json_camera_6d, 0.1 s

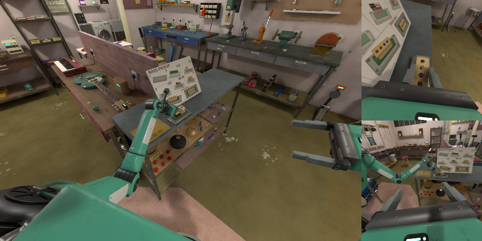R 330 49 374, -83 -13 54, 48 -66 58, 110. L -16 -75 852, 59 1 81, 70 48 -52, 35. Base. Camera 1445, 0 -74 -67
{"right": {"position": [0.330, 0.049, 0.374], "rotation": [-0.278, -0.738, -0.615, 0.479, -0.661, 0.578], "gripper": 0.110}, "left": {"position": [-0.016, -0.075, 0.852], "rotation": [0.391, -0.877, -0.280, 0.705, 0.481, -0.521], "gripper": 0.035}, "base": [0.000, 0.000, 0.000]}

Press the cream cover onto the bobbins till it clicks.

{"right": {"position": [0.329, 0.049, 0.374], "rotation": [-0.279, -0.737, -0.616, 0.479, -0.662, 0.577], "gripper": 0.110}, "left": {"position": [-0.007, -0.076, 0.860], "rotation": [0.390, -0.877, -0.279, 0.708, 0.480, -0.518], "gripper": 0.027}, "base": [0.000, 0.000, 0.000]}
